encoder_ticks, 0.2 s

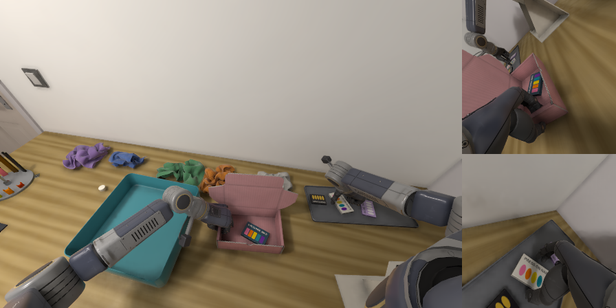R joints 67 74 -116 69 44 -71 113, 457 -544 26, 0 0 -100, 1 -100 0, 64, tips 15 7 125, 24 86 125, 6 86 125, -10 41 66, -21 39 59. L joints 27 46 -85 81 73 -59 -57, 422 -36 32, 10 -2 -100, 17 99 -1, 5, tips 12 -34 123, 23 -54 125, 7 -55 125, -10 -43 56, -22 -42 51. Torso joints 631. Base. Head -10 43. Camera 115 -17 697, 71 -13 -69, -18 -98 0
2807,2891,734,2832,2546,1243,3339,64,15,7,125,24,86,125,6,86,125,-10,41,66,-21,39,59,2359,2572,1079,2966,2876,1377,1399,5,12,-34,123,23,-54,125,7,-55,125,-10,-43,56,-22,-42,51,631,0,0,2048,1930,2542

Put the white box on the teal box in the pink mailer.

2804,2881,731,2820,2539,1251,3341,64,15,7,125,24,86,125,6,86,125,-10,41,66,-21,39,59,2359,2572,1079,2966,2876,1377,1399,0,13,-43,121,22,-50,124,6,-48,122,-11,-43,56,-22,-42,51,631,0,0,2048,1929,2542
